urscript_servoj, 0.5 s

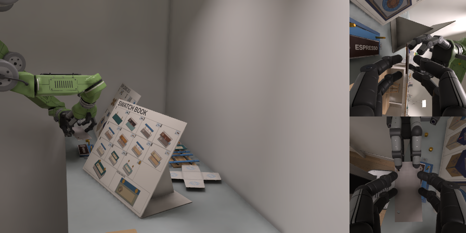R joints -5 -43 66 66 73 -109 34, 353 -17 125, -6 62 -78, 99 10 0, 35, tips 18 -26 146, 18 26 147, -18 29 147, -18 -29 147. L joints 19 -30 66 13 115 -116 87, 348 34 108, 11 -99 -13, 1 -13 99, 19, tips 18 17 147, 18 -18 146, -18 -18 146, -18 18 146. Torso joints 841. Base. Camera 20 -1366 496, 49 84 -22, 87 -50 6
servoj([-0.0876, -0.7508, 1.1558, 1.1487, 1.2812, -1.9041, 0.5923]) # right
rq_move(183) # right
set_thumb([0.018, -0.026, 0.146]) # right
set_index([0.018, 0.026, 0.147]) # right
set_middle([-0.018, 0.029, 0.147]) # right
set_ring([-0.018, -0.029, 0.147]) # right
servoj([0.3342, -0.5172, 1.1598, 0.2186, 2.0023, -2.0317, 1.5130]) # left
rq_move(216) # left
set_thumb([0.018, 0.017, 0.147]) # left
set_index([0.018, -0.018, 0.146]) # left
set_middle([-0.018, -0.018, 0.146]) # left
set_ring([-0.018, 0.018, 0.146]) # left
set_torso([0.841])
set_base([0.000, 0.000, 0.0000])

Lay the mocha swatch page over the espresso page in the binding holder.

rq_move(182) # right
set_thumb([0.018, -0.026, 0.147]) # right
set_middle([-0.018, -0.010, 0.130]) # right
set_ring([-0.018, 0.010, 0.130]) # right
servoj([0.3356, -0.5160, 1.1586, 0.2179, 2.0026, -2.0325, 1.5125]) # left
rq_move(243) # left
set_thumb([0.018, 0.010, 0.146]) # left
set_index([0.018, -0.011, 0.146]) # left
set_middle([-0.018, -0.011, 0.146]) # left
set_ring([-0.018, 0.012, 0.146]) # left
set_base([0.000, 0.000, 0.0001])
